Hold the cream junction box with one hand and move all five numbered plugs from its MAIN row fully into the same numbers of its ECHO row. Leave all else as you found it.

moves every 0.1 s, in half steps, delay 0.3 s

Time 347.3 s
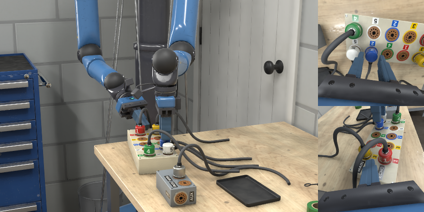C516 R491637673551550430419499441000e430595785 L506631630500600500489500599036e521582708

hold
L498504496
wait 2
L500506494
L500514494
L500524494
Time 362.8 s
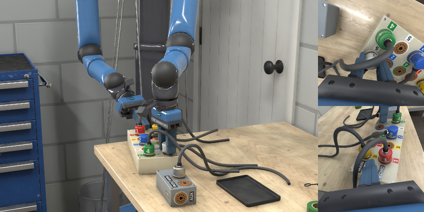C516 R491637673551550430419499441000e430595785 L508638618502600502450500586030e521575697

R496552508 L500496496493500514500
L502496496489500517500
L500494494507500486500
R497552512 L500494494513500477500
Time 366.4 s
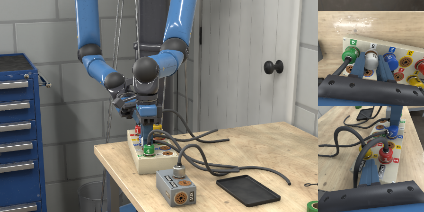C516 R491637673551550430419499441000e430595785 L492637628500600499481501598030e514579704

L500538496
L502544498
R496554502 L502548498
L502550498
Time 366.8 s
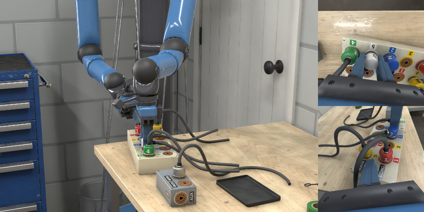C516 R491637673551550430419499441000e430595785 L492638628500600499482501598030e514579704

L502546498
L502542498
L502532498
L502518496
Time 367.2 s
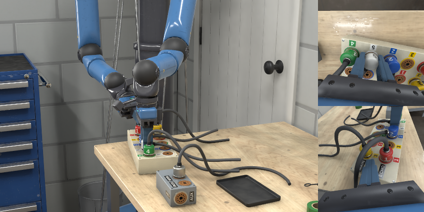C516 R491637674551550430419499441000e430595785 L492639628500600498481502598030e514578704

L500508496
L500500494
hold
L500498494
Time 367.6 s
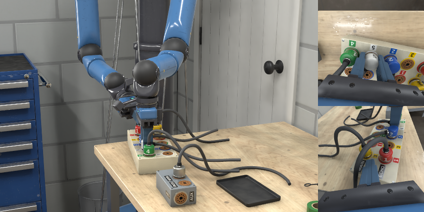C516 R491637673551550430419499441000e430595785 L492639628500600499481501598030e515579704

hold
hold
L500504496
hold
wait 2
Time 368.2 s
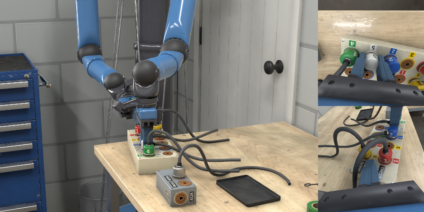C516 R491637673551550430419499441000e430595785 L492639628500600499481501598030e515579704

L500504494
hold
hold
hold
L500504494500500500510
L500504494500500500506
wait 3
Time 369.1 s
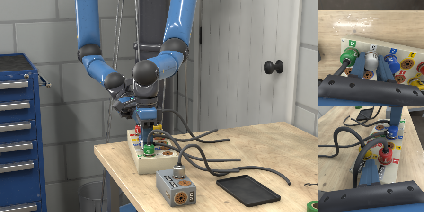C516 R491637673551550430419499441000e430595785 L492639628500600499481501598030e514579704

hold
L500498496502500500500
L500472496
L500442494
L500422496
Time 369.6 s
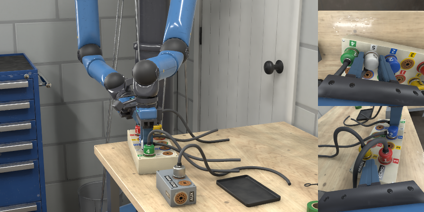C516 R491637673551550430419499441000e430595785 L492639628500600499481501598036e514579704

L502416502500500502500
L507426526496504502500
L513446553492506504500
L516474575486508505500
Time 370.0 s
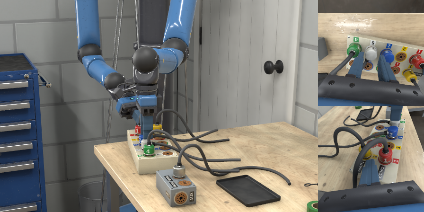C516 R491637673551550430419499441000e430595785 L492624628500600499481501598036e515579704

L519496589484508505500
L519506593486508503500
L517510589492508502500
L516528583500506500500
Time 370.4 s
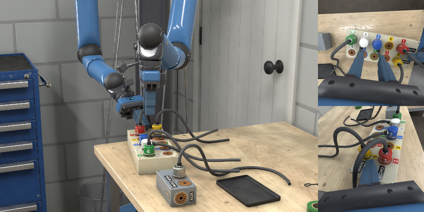C516 R491637673551550430419499441000e430595785 L495614642497599489486510598036e519588721

L514548569510506497500
L508566536520504493500
L503572510524502491500
L500560496518500495500
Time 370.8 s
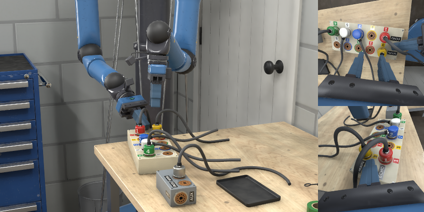C516 R491637673551550430419499441000e430595785 L499617662495599485490515598036e525594740

L500542494512500497500
hold
L500506496
hold
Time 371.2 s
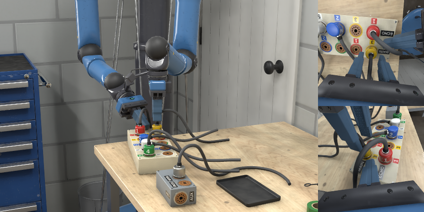C516 R491637672551550430419499441000e430595785 L500630666500600499492501600036e524593738

L500504494
L500506492
L500514492
L500524494
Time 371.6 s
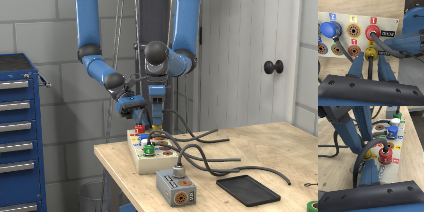C516 R491637673551550430419499441000e430595785 L500631666500600500492500600036e524593738

L502532496
L502536496
L500530494
L498520494
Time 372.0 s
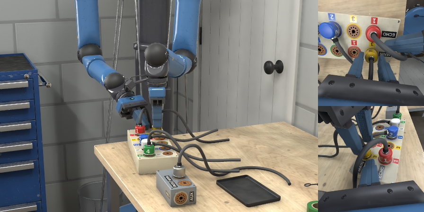C516 R491637673551550430419499441000e430595785 L500634666500600500492500600036e524594739

L500512494
L500506494
hold
hold
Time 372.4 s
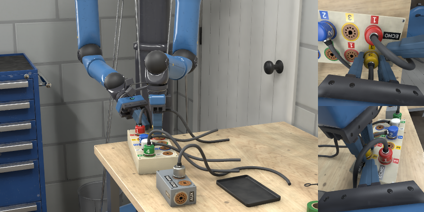C516 R491637673551550430419499441000e430595785 L500639666500600500492500600036e524594740

hold
L500504494500500500479
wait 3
L500502494
hold
hold
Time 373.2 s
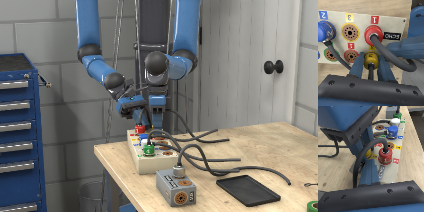C516 R491637673551550430419499441000e430595785 L500639666500600500492500600031e524594740

L500500494496500500500
L500494494488500499500
L500490494498500500500
L500488494520500503500
L500486494512500501500
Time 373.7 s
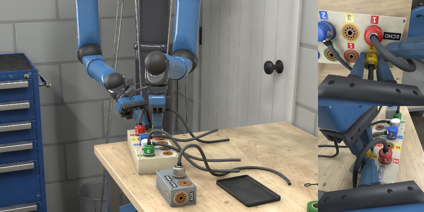C516 R491637672551550430419499441000e430595785 L500639666500600496492504600030e525594742

L500486494486500497500
L500484494488500499500
L500484494512500503500
L500484494512500501500
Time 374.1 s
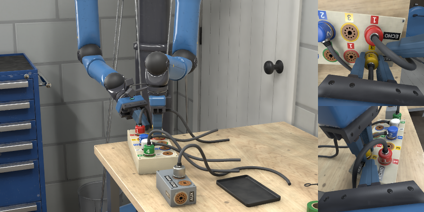C516 R491637672551550430419499441000e430595785 L500639666501600499492501600030e525594741

L500484494486500497500
L500484496486500499500
L500488494512500501500
L502500494518500501500
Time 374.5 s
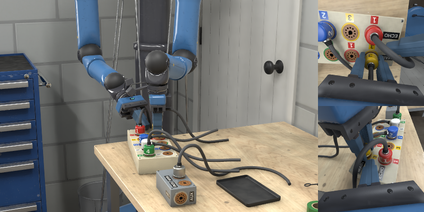C516 R491637672551550430419499441000e430595785 L500637666500600499492501600030e525594740

L500504492502500500500
L500506494492500500500
hold
hold
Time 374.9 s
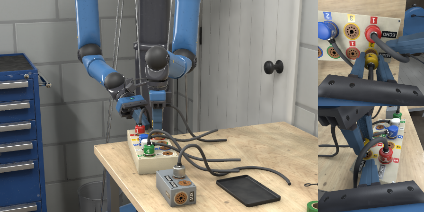C516 R491637672551550430419499441000e430595785 L500635665499600503492497600030e524593738

hold
hold
hold
L500494494
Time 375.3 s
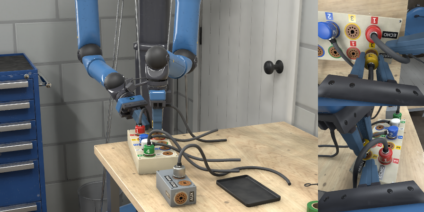C516 R491637673551550430419499441000e430595785 L500635666500600500492500600030e524594739

L500482494500502500500
L495466490498508500500
L487456479496520500500
L476468465498542500500
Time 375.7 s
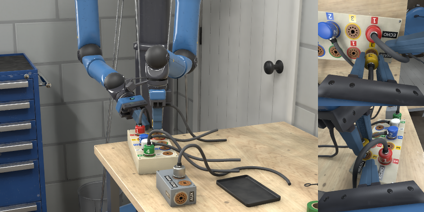C516 R491637672551550430419499441000e430595785 L500633665499600500493500600030e524594739

L467488452502562498500
L465500448504570498500
L467508450504568498500
L472522460502558500500
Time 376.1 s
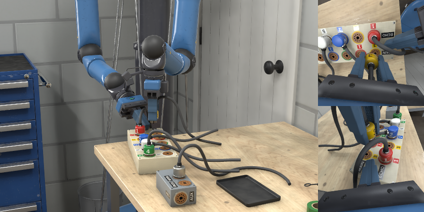C516 R491637673551550430419499441000e430595785 L495626660500600498523502597030e521592731

L478536469500546500500
L489538481500526500500
L497532490
L500520494
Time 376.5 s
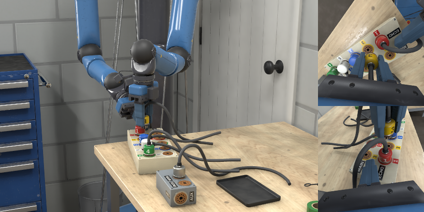C516 R491637673551550430419499441000e430595785 L488630652500600500562500578030e517589723

hold
hold
hold
hold
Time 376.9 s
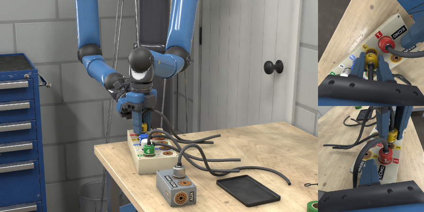C516 R491637673551550430419499441000e430595785 L488634651500600500565500576030e517589724

L502510494
L502514494
L500516494
L500516494
L500518494500500500500
L500520494
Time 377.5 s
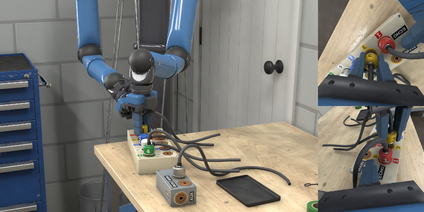C516 R491637673551550430419499441000e430595785 L488636651500600500565500576030e517589724

L500516494
hold
hold
hold
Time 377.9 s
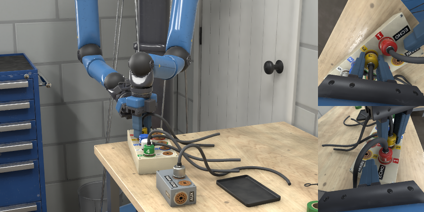C516 R491637673551550430419499441000e430595785 L488637651500600500565500576030e517589724

L502522496
L502530496
L502534496
L502540496
L502544498
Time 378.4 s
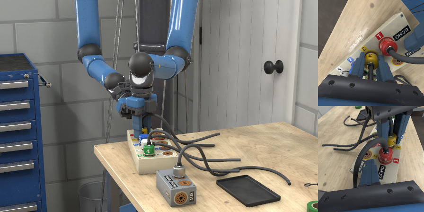C516 R491637673551550430419499441000e430595785 L488638651500600499565500576030e517589724

L502542498
L502540498
hold
L502528496
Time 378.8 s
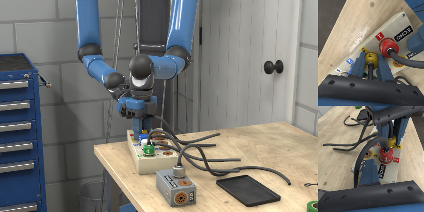C516 R491637673551550430419499441000e430595785 L488639651500600499565501576030e517589724

L502518496
L500508496
L500500494
L500498494
hold
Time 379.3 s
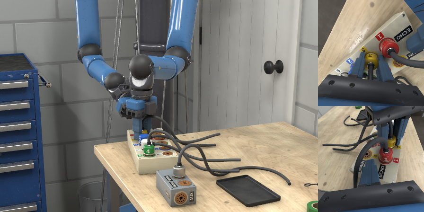C516 R491637673551550430419499441000e430595785 L488639651500600499565500576030e517590725

hold
hold
L500504496500500500500
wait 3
L500504496502500500510
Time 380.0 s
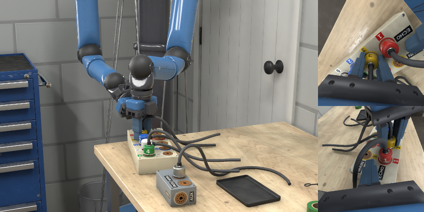C516 R491637673551550430419499441000e430595785 L488639651500600499565500576030e517589725

L500504496502500500506
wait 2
R495552510 L500502494
R495536510 L500482494
R496514508 L500456494500498500500
R498498504 L500434494498498502500
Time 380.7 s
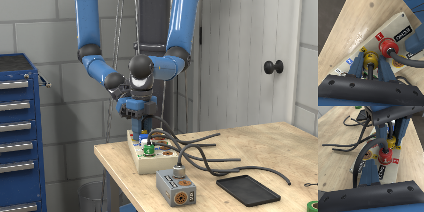C516 R491637673551550430419499441000e430595785 L488639652500600500565500576036e517589725

R500484502 L500420496496500502500
R493474512 L500416498488500505500
R483474527 L498418498477500511500
R470470542 L496430494465500514500
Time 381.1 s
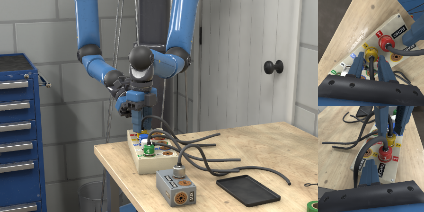C516 R490636674550555433420500441000e429595786 L488628650499600498565502576036e517589723

R463464552 L495444490455500518500
R463458552 L495454488453500518500
R465454548 L495458488457500518500
R472454541 L496464492465500514500
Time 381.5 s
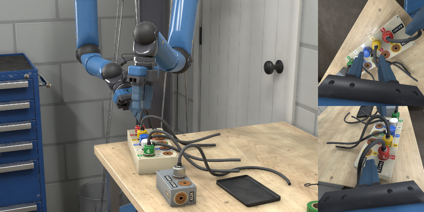C516 R486630681549556433419500441000e425595795 L488611649491597478564523574036e520591730

R476456533 L498470494473500511500
R481464525 L498482496486500505500
R487476517
R494488508
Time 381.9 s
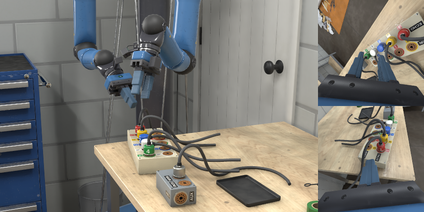C516 R478620691549556433420500441000e422593806 L487602647480585450559551563036e524594740

R498496502
hold
hold
hold
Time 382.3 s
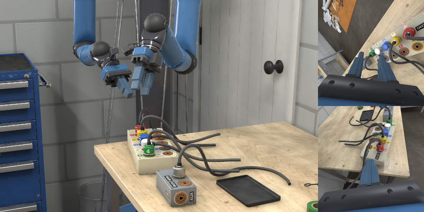C516 R476615694549556433420500441000e421593808 L487600647479582447559554561036e524594741

hold
L500500502
L500498504
L500498506
L502498504
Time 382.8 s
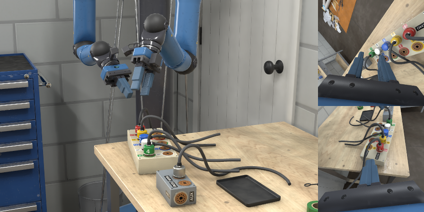C516 R476615694549556433420500441000e421593808 L487600647479582447559554561036e524594741

hold
L500500500
hold
hold
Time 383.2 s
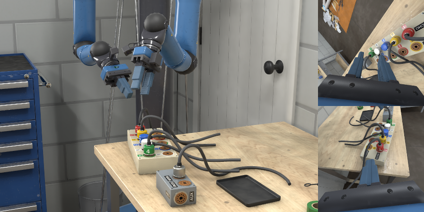C516 R476615694549556433420500441000e421593808 L487600648479582447559554561036e524594742

hold
hold
hold
hold
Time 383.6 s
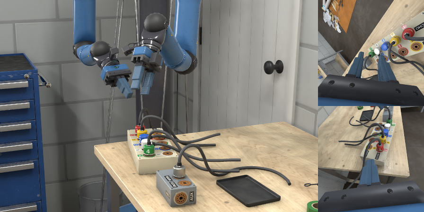C516 R476615694549556433420500441000e421593808 L487600648479582447559554561036e524594741

hold
hold
hold
hold
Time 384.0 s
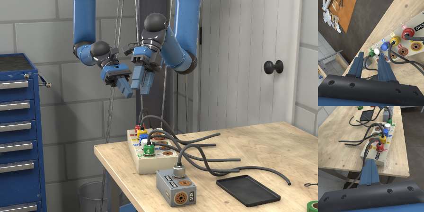C516 R476615694549556433420500441000e421593808 L487600648479582447559554561036e524594741

done
